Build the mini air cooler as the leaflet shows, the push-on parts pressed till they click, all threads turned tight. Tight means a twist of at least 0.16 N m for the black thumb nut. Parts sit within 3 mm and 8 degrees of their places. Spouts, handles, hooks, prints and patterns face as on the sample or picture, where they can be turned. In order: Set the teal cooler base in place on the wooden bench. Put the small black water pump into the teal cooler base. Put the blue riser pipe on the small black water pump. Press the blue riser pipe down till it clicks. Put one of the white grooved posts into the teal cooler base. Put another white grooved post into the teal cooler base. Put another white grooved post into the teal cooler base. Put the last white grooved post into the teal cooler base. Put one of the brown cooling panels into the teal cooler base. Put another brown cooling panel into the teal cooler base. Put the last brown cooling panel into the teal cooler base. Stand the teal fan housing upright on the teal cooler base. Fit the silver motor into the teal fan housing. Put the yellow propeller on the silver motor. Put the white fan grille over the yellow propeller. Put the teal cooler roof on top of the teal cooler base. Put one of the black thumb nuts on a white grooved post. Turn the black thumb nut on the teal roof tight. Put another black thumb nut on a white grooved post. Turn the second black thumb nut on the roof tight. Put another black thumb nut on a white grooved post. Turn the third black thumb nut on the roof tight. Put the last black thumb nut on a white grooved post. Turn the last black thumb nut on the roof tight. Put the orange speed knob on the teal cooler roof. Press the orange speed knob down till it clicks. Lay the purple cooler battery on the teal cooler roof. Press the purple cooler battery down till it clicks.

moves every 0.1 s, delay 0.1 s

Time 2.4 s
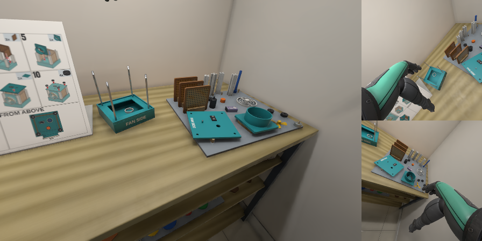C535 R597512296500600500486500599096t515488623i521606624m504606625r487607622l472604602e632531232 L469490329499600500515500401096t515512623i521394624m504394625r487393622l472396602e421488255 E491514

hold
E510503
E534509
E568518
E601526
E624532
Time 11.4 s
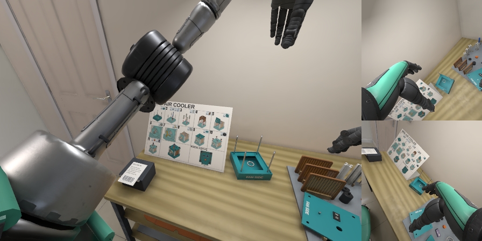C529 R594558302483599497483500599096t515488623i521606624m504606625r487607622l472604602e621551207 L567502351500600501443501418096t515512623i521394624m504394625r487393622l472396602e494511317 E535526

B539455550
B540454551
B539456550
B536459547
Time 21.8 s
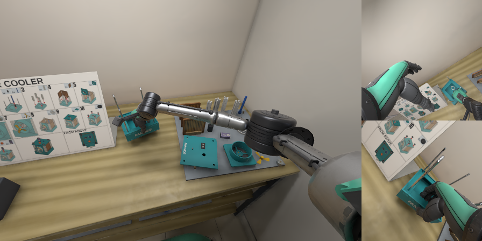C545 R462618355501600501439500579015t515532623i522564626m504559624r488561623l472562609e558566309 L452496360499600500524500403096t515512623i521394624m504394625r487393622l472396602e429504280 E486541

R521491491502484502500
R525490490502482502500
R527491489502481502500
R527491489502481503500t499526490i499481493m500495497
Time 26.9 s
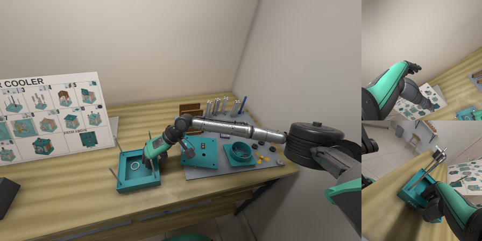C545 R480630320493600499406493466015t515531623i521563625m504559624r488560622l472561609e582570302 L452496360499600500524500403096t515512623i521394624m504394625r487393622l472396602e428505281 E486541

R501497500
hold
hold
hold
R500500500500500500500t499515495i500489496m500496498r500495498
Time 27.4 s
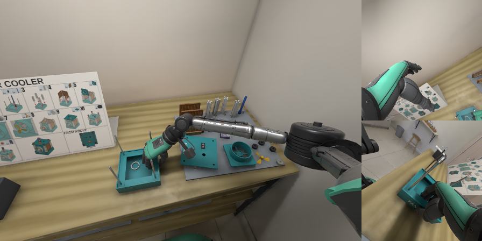C545 R480630319493600499406493466015t516531623i520563626m504559624r488560622l472561609e582570302 L452496360499600500524500403096t515512623i521394624m504394625r487393622l472396602e429505281 E486541

Rt500503500i500498500m500499500r500499500l500499500
Rt500499500i500501500m500501500r500501500l500501500
R501500499t500499500i500501500m500502500r500502500l500502500
Rt500498500i500501500m500502500r500502499l500503500
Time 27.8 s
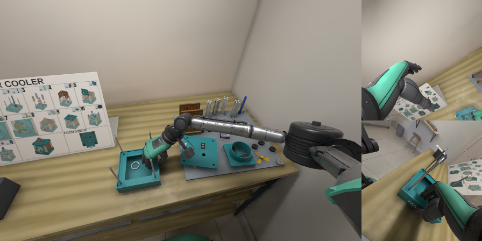C545 R480630320494600499406494466017t516530624i520565626m504560625r488561623l472561609e582570302 L452496360499600500524501403096t515512623i521394624m504394625r487393622l472396602e428505281 E486541

Rt500498500i500502500m500503500r500502500l500503500
Rt499492500i500507499m500510500r501506499l500507500
Rt499490500i500510499m500513500r501511499l500512500
Ri500507500r500511499l500512500
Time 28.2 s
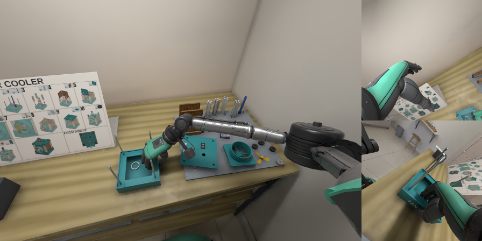C545 R480630319493600499406493466022t516528624i520567626m504563625r488564622l472564609e582570302 L452496360499600500524500403096t515512623i521394624m504394625r487393622l472396602e428505281 E486541

Rl501508500
Rm500502501r499503500
Rt500499501
hold
hold
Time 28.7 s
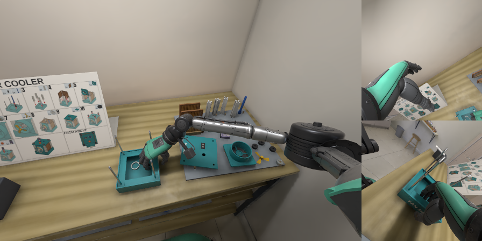C545 R480630319493600499406493466043t515518624i521576626m504575626r487576621l473578609e582570302 L452496360499600500524500403096t515512623i521394624m504394625r487393622l472396602e428505281 E486541

R500496500
R500492500
R501483500
R501475499
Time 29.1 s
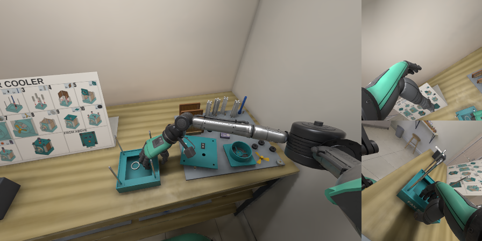C545 R480628319493600499406493466043t515518625i521576626m504576626r487576621l473578609e582569302 L452496360499600500524500403096t515512623i521394624m504394625r487393622l472396602e428505281 E486541

R501464499
R500456499
R500450499
R500448500e503479508
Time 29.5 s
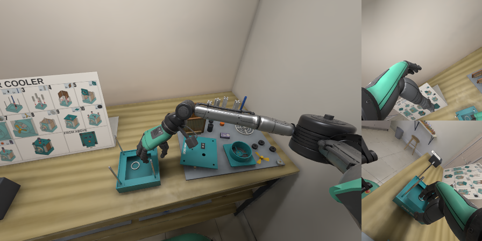C545 R480614319493600499406493466043t515518625i521576626m504575626r487576621l473578609e584565304 L452496360499600500524500403096t515512623i521394624m504394625r487393622l472396602e428505281 E486541

R500451500
R500458500
R500471499
R500481500
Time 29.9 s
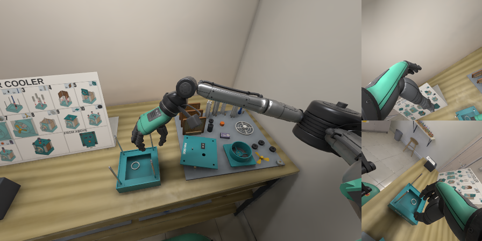C545 R480595319493600499406493466043t515518625i521576626m504575626r487576621l473578609e585558306 L452496360499600500524500403096t515512623i521394624m504394625r487393622l472396602e428505281 E486541

R499491500
hold
hold
hold
hold
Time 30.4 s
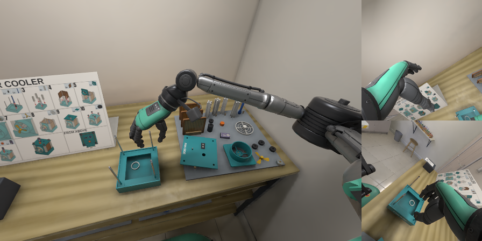C545 R480592319493600499406493466043t515518625i521576626m504575626r487576621l473578609e585556307 L452496360499600500524500403096t515512623i521394624m504394625r487393622l472396602e428505281 E486541

hold
Rt500497501i500504501m500496498r500499500
Rt500488501i498514501m500482487r500488495l501493499
Rt500478500i496523500m501470468r502468476l503477491
Rt500475498i495524497m502476459r503467456l506462471
Rt501482497m502489466r503482459l505471458
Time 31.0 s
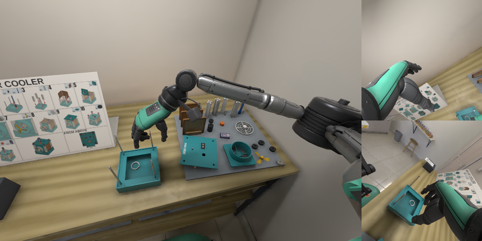C545 R480592319493600499406493466057t515501626i518596627m505549601r488550605l475559604e585556307 L452496360499600500524500403096t515512623i521394624m504394625r487393622l472396602e428505281 E486541

Rm501497485r501496475l502488466
Rt500497499m500499494
Rm500500497r500500494l501500494
R501500500t500507501i500497501r500500495l501500495
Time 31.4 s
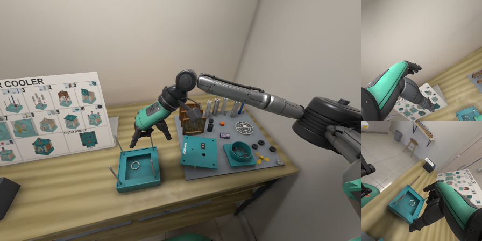C545 R480592319493600499406493466071t515488623i515605624m506543576r490540570l478539564e585556307 L452496360499600500524500403096t515512623i521394624m504394625r487393622l472396602e428505281 E486541

R504500503500501500500t500513501i500492501
R509501507500503500500t500515501i500489501
R517502514500506499500t500513500i500488500
R526504521500509499500t500513500i500487500
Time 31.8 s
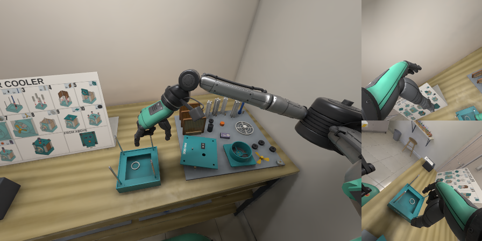C545 R483593321493600499405493469052t515502624i515595625m506544575r490540566l479539559e586556307 L452496360499600500524500403096t515512623i521394624m504394625r487393622l472396602e428505281 E486541

R534505529500511499500t500514500i500487500
R540506533500513499500t500512500i500487500e526492487
R542506535500514498500t500504500i500489500
R543506535500514498500t500502500i500495500
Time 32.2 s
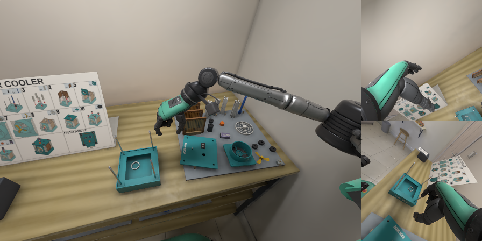C545 R494594331494600500402494482030t515517624i515580625m506544575r490540566l479539559e595554302 L452496360499600500524500403096t515512623i521394624m504394625r487393622l472396602e428505281 E486541

R542506535499514498500t500501500i500497500
R542506535500514498500t500499500i499500500
R542506536500514498500t501509498i501489498m500500498r500501499l500501499
R542506536500514498500t500502500i500499500m500500499r500501500l500501500
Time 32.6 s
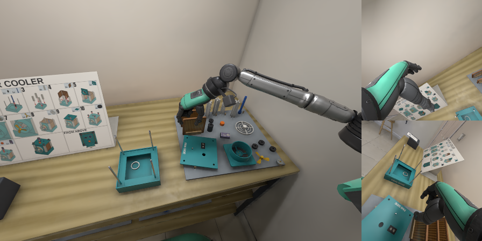C545 R513597347497600500400497504025t515518624i515574625m506544575r490540566l479539559e603552297 L452496360499600500524500403096t515512623i521394624m504394625r487393622l472396602e429504281 E486541

R542506536500514498500t500510499i501492499m500500499
R542507534500514498500t499497501i499504501m500500501r500500501l500500501e507494495
R539510532500513498500
R534514529500512499500
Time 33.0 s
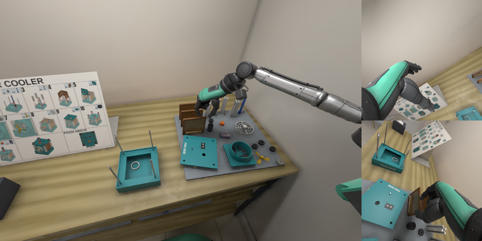C545 R530600361499600500403499523018t515523624i515570625m506543574r490541566l479539560e607551294 L452496360499600500524500403096t515512623i521394624m504394625r487393622l472396602e428505281 E486541

R526525522500509499500t500498500i500502500
R518533515501506499500
R509539507
R503537503
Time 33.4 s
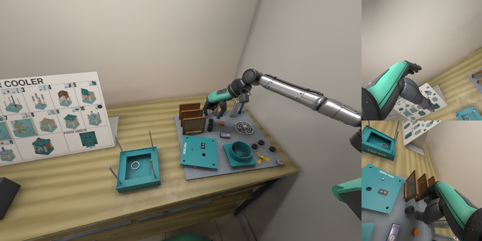C545 R540611370500600500406500534023t515520624i515573625m506543574r490540566l479539560e607552293 L452496360499600500524500403096t515512623i521394624m504394625r487393622l472396602e428505281 E486541

R500528500
R500518499
R499508499
hold
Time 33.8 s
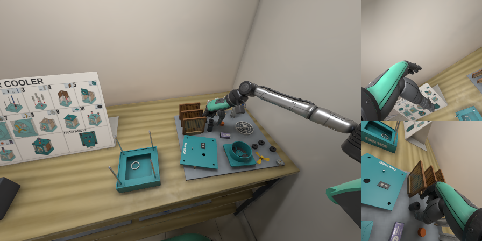C545 R541621370501600500406501534023t515520624i515573625m506543574r490540566l479539560e605557293 L452496360499600500524500403096t515512623i521394624m504394625r487393622l472396602e428505281 E486541

hold
R500499500
hold
R500500500
R500502500
R500505501
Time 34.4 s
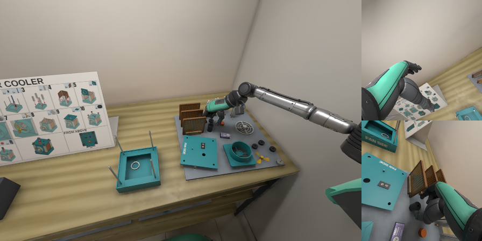C545 R540621370501600500406500534023t515520624i515573625m506543574r490540566l479539560e605557293 L452496360499600500524500403096t515512623i521394624m504394625r487393622l472396602e428505281 E486541

R501507501
R501509500
R501510500
R500509500
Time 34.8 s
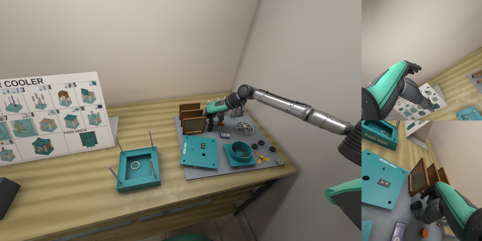C545 R541625370501600500406500534023t515520624i515573625m506543574r490540566l479539560e604558293 L452496360499600500524500403096t515512623i521394624m504394625r487393622l472396602e428505281 E486541

R500505500
R500502500
hold
hold
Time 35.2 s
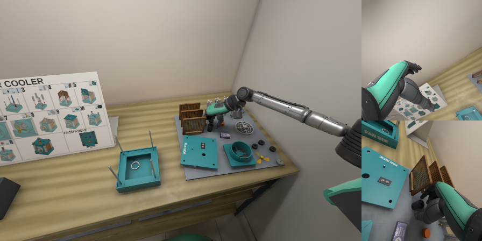C545 R541627370501600500406500534023t515520624i515573625m506543574r490540566l479539560e604559293 L452496360499600500524500403096t515512623i521394624m504394625r487393622l472396602e428505281 E486541

Rt500503500i500498500
Rt500506500i500496500
Ri500496500
Rt500505500i500496500
Rt500504500i500495500
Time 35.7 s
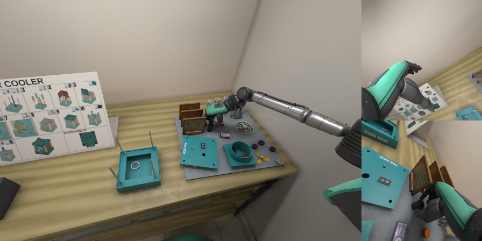C545 R541627370501600500406500534017t515525624i515570625m506543574r490540566l479539560e604559293 L452496360499600500524500403096t515512623i521394624m504394625r487393622l472396602e428505281 E486541

Rt500504500
Rt500504500i500495500
Rt501507498i501493498l500500499
Rt502519493i503481493m500500497r500500497l500500498
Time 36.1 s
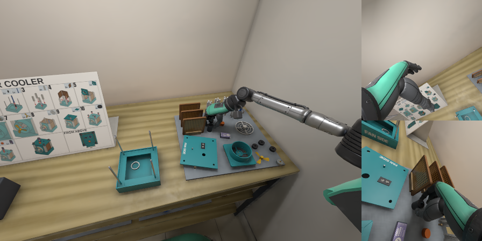C545 R541627370501600500406500534012t515528625i515567626m506543574r490540566l479539560e604559293 L452496360499600500524500403096t515512623i521394624m504394625r487393622l472396602e428505281 E486541

Rt503531487i505470487l501500497
R500499500t503533486i505468486m500500497r500500497
R500494500m500500497r500500497l501500497
R500488500t504532486m500500497e503492501
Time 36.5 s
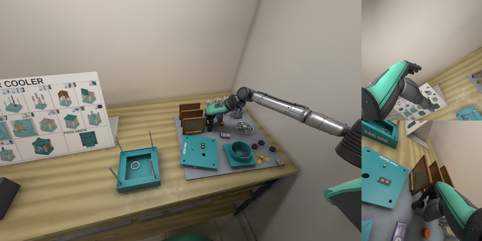C545 R541627370501600500406500534009t515530624i516565625m506544571r490540563l479539557e604559293 L452496360499600500524500403096t515512623i521394624m504394625r487393622l472396602e428505281 E486541

R500484500i505468485m500500497r500500497l500500498
R500484499m500500497r499500497l500500498
R500490499
Rm500500497r500501497l500501498
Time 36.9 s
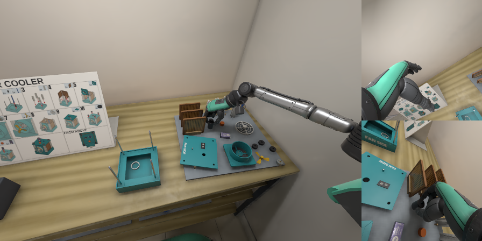C545 R541621370501600500406500534009t515530624i515565625m507544567r490540559l479540554e605556294 L452496360499600500524500403096t515512623i521394624m504394625r487393622l472396602e428505281 E486541

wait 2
Rm500501498r499501499l500501499
R500498500
R500493500
R500486500r500502499
